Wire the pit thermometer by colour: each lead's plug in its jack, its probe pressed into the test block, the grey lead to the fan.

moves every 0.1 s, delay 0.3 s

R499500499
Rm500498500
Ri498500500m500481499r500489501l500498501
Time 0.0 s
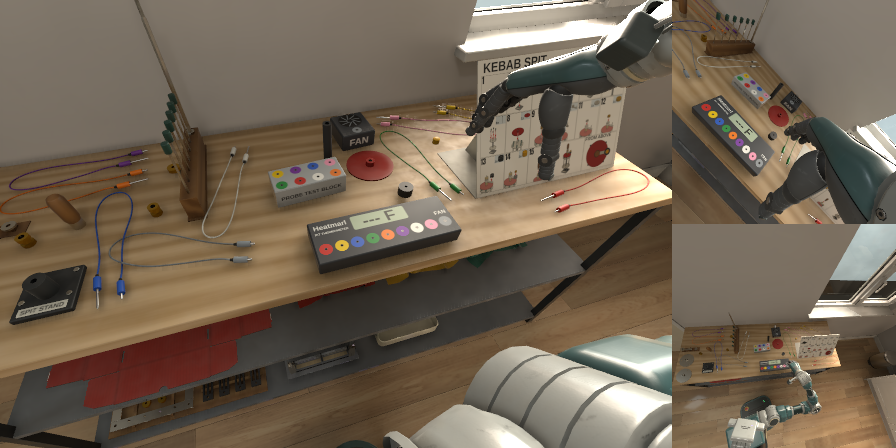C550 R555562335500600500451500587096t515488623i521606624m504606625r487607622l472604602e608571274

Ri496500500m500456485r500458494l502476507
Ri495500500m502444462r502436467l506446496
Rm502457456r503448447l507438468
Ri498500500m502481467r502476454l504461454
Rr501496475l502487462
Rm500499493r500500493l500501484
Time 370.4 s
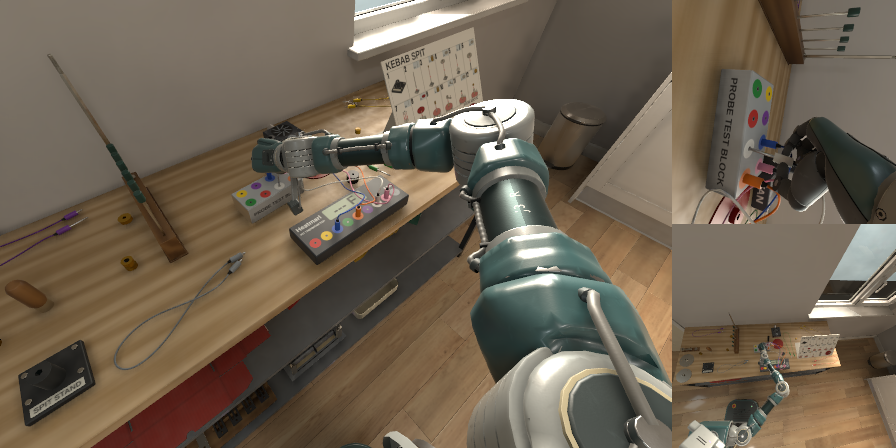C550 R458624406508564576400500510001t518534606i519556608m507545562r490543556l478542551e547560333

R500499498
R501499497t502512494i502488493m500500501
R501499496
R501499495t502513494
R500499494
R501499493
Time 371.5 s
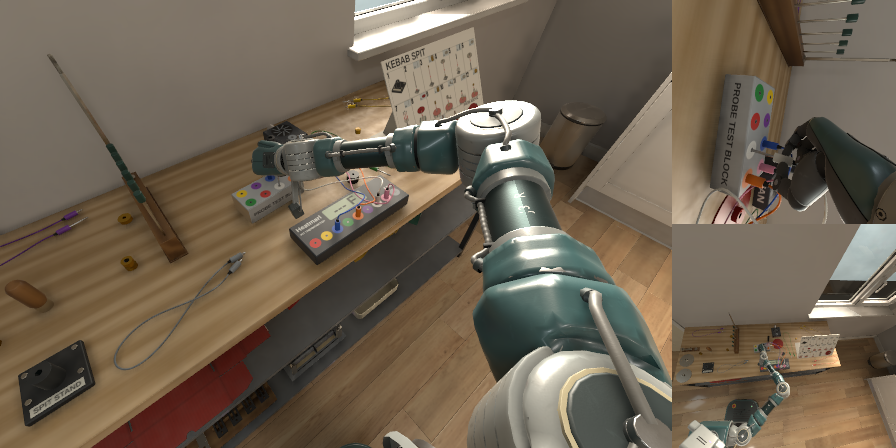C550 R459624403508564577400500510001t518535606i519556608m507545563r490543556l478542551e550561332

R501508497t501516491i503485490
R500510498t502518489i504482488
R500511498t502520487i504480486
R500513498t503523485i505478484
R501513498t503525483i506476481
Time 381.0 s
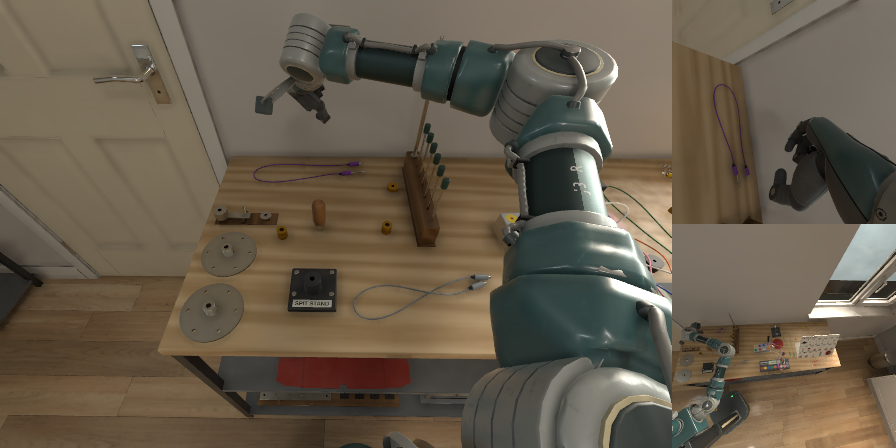C550 R487592406538589526444500583015t517525606i517568608m506544574r490540566l479539560e555545330

R513528510498510504500
R513528511499510504500
R512529511499510504500
R513530511499510504500
R516537513499512505500
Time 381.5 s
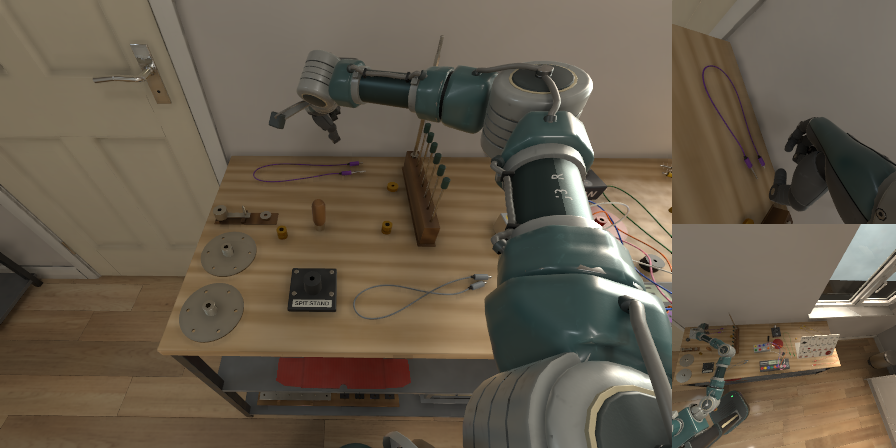C550 R493606411536592517458500591015t517525606i517568608m506544574r490540566l479539560e554549331

R518545515499514506500
R517546514499513505500
R514539511499511504500e484518502
R509529507500507503500
R507521504500505502500
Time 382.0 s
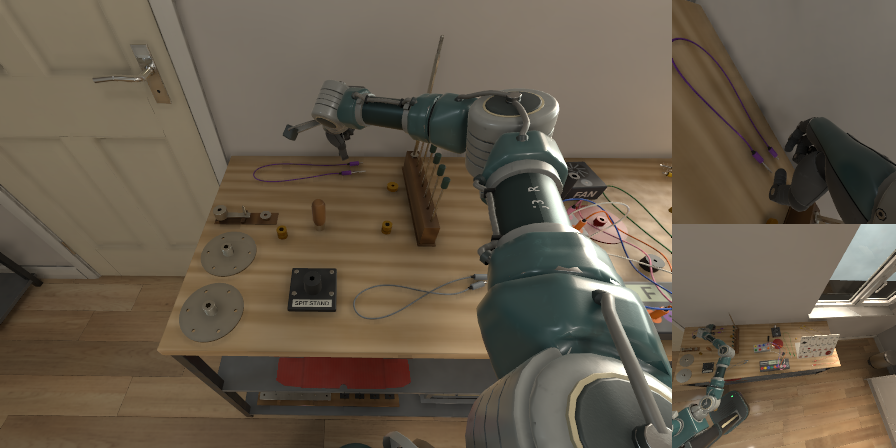C550 R500624417530595507477500597015t517525606i517568608m506544574r490540566l479539560e550558332

R503514501
R501508500
R499502499501500500500
hold
hold
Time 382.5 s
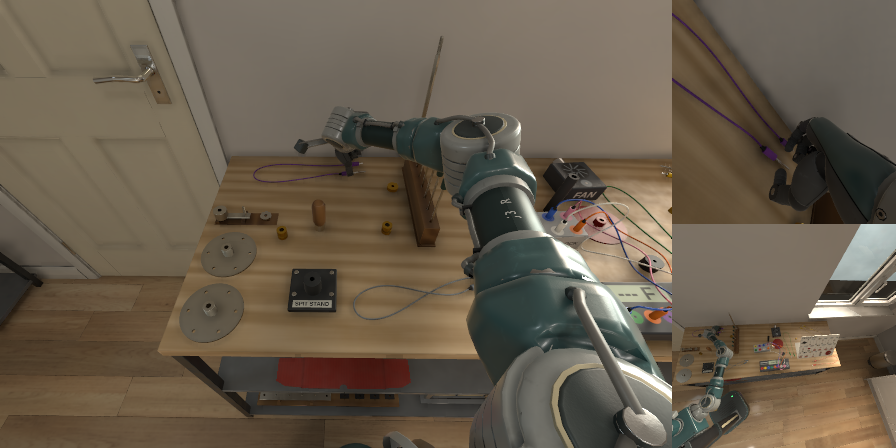C550 R505640421526597502490501599015t517525606i517568608m506544574r490540566l479539560e545565333

hold
R499501501500498500500
R499504504500496500500
R498508506500494500500
R498509507500494500500
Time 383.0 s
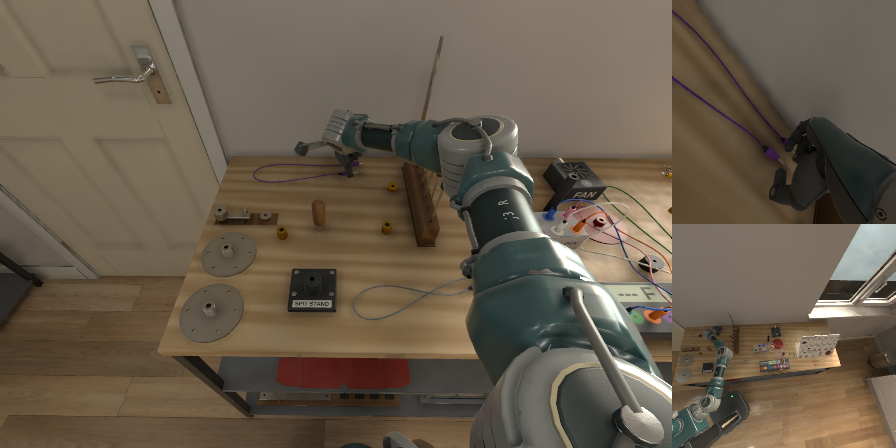C550 R505641421526597503490500599015t517525606i517568608m506544574r490540566l479539560e545566333

R498508505501496500500
R499506501
R500503499500499500500
hold
hold
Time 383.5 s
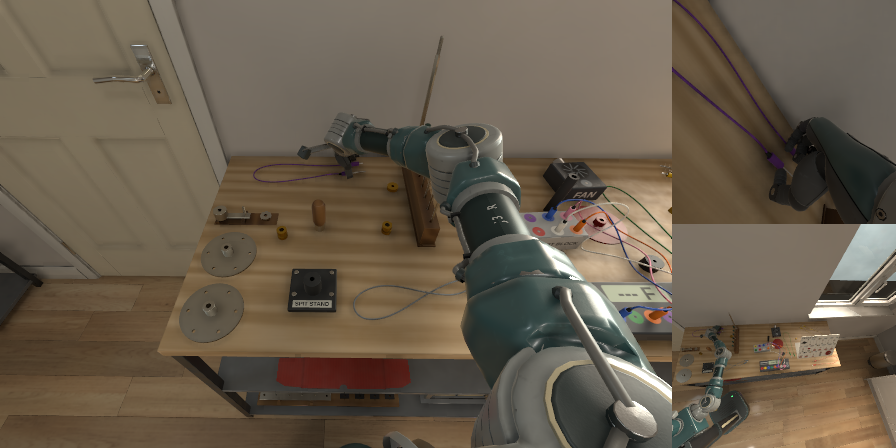C550 R504646425526597505482500598015t517525606i517568608m506544574r490540566l479539560e541569333

hold
R500499498
R500501498
R500503498
R500504498
R499504498
R499505498
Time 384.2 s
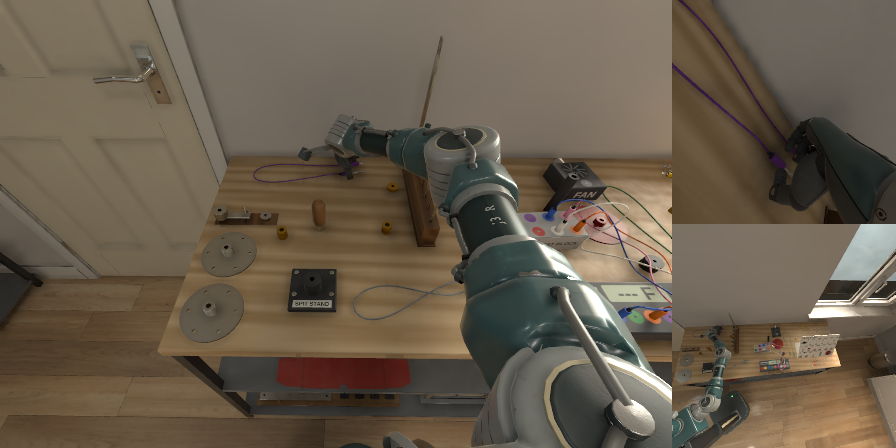C550 R504646425526597505481500598015t517525606i517568608m506544574r490540566l479539560e541570333

R499505498501500500500
R500505498
R500505498
R500505498
R500499498
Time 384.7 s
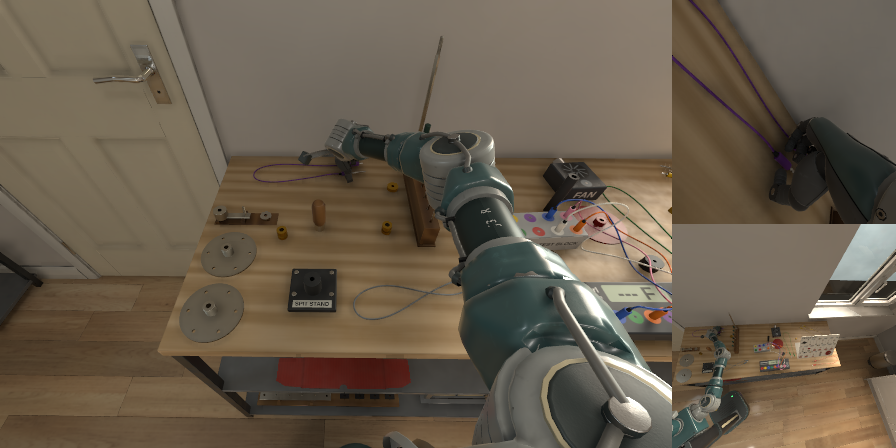C550 R504649425525597505481500598015t517525606i517568608m506544574r490540566l479539560e540571333

hold
hold
hold
hold
Ri499501501
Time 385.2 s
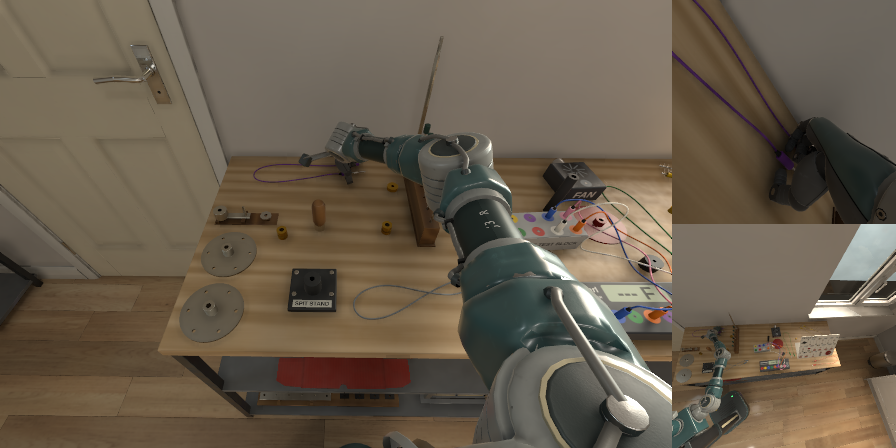C550 R504650425525597505481500598015t517525606i517568607m506544574r490540566l479539560e539572333

hold
hold
R500500498
hold
hold
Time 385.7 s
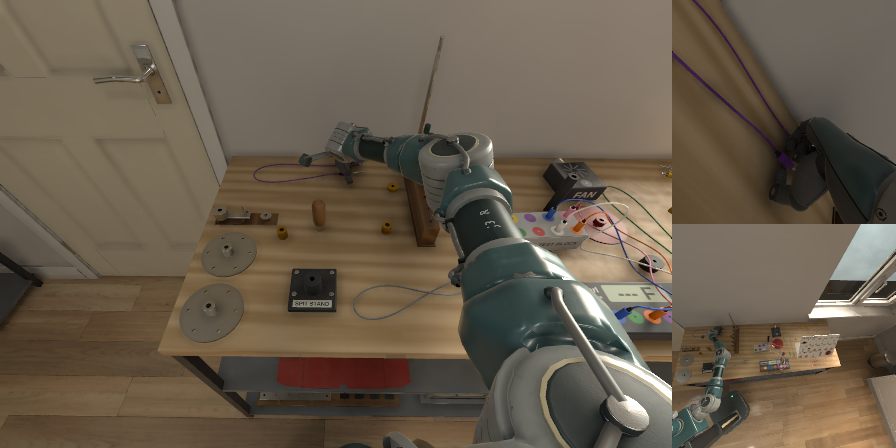C550 R504650425525597505481500598015t517525606i517568607m506544574r490540566l479539560e540572333

Rt500505500i500496501
hold
Ri500495500
Ri501495500
R500500497t500501500i501495500
Rt500501500i500495500
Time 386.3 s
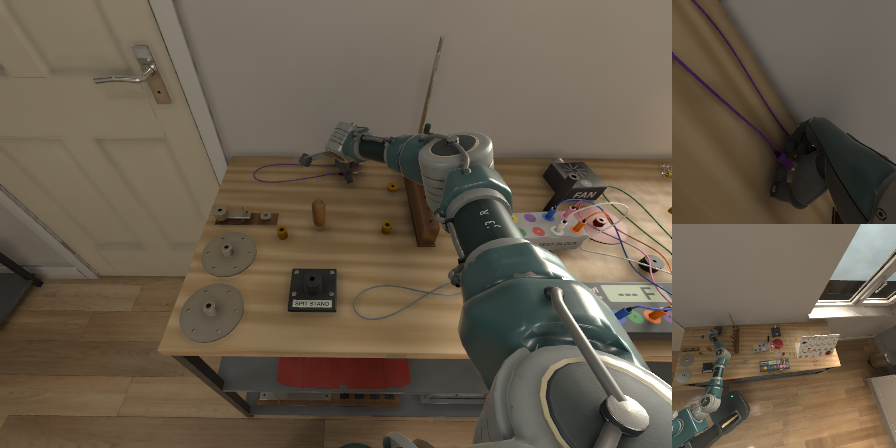C550 R504650425525597505481499598009t517530606i517565608m506544574r490540566l479539560e540572333

Rt500502500i500495500
Rt500503500i500495500
Rt500504500
Rt500501500i500500501
Rt501504498i501496498m500500499r500500499l500500499
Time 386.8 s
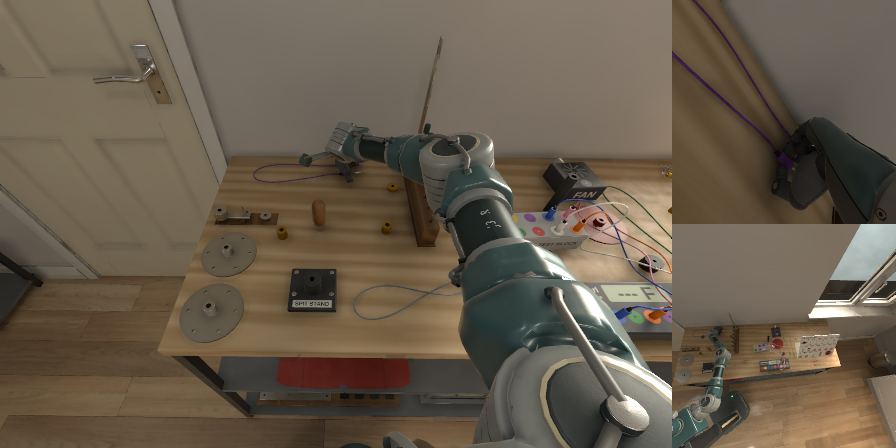C550 R504650425525597505481500598004t517532606i518559607m506544574r490540566l479539560e540572333

Rt501509494i502491494m500500497r500500497l500500497
Rt502514491i503486491l501500497
Rt502513493m500500497r500500497
Rt501510496i502489495m500500497r500500497l501501497
Rt500505498i501493497m500500497r500500497
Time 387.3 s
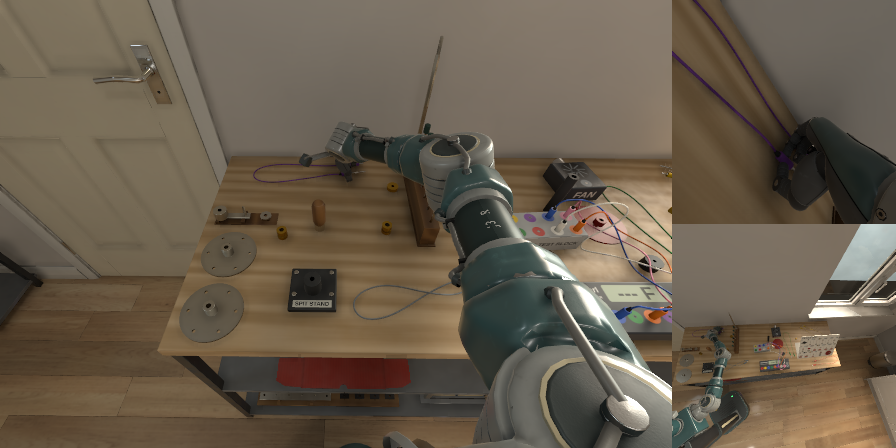C550 R504650425525597505481500598001t518535605i519557607m506544572r490540565l478539558e540572333

Rm500500497r500500497
Rt501507497i502491496m500500497r500500497l500500498
Rt501506498i501493497m500500497l500500498
Rt501508496i502491495m500500497r500501497l500500498
R500499498t501510495i502489494m500500497l500501498
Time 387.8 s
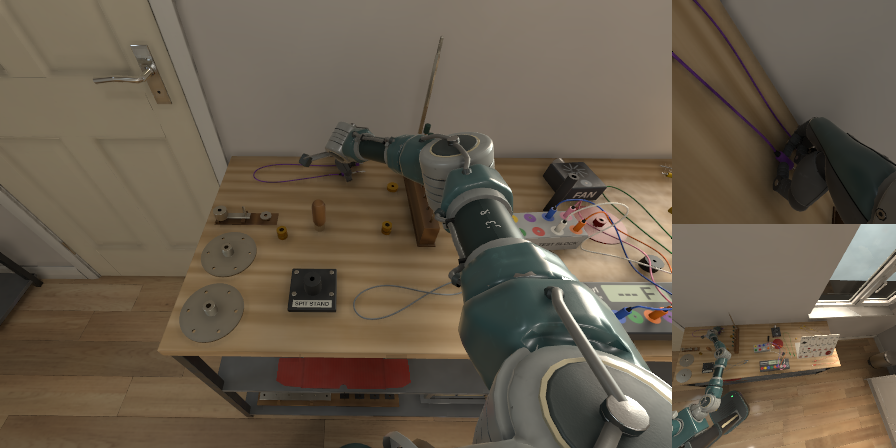C550 R504650425525597505481500598001t517535605i519557607m506544567r490540560l479540554e540572333

R500497498t501508496i502491495
R499494498t501510496i501489494m500501498r499501499
R499490498501500500500l500501499
R500485498502500500500t501505498i501494496r499501499
R501482498503499500500r500501499
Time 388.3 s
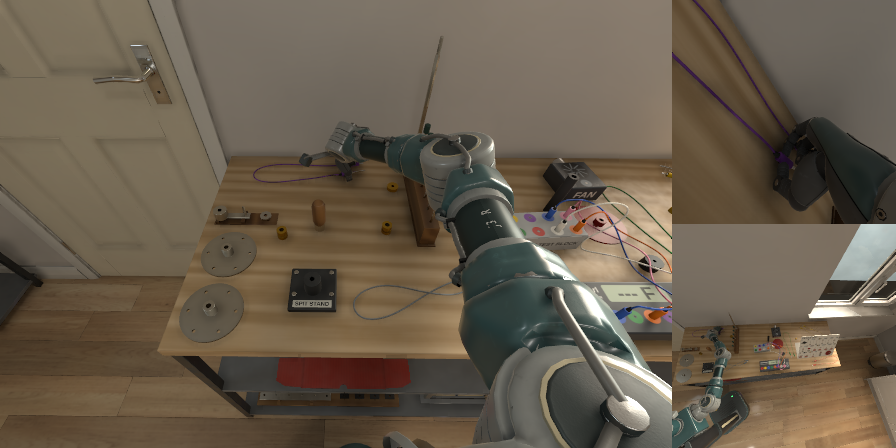C550 R504649425525597505481500598001t517535606i519557608m506544563r490541557l479541551e540572333

R500478497504499500500r500502499
R499474497504499500500
R500468497505499499500
R500464497506498499500
R500459496508498499500e517481498
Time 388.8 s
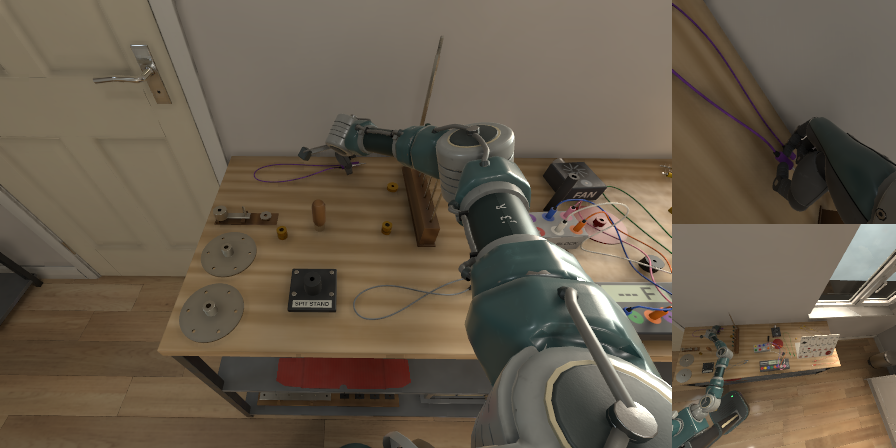C550 R504641425525596510480495598001t518534606i519557607m506545563r490543556l478542551e545568332

R500455496509498499500
R500451495510498499500
R500448495511497500500
R500444495513497500500
R501442495514497500500i502493496e520485492
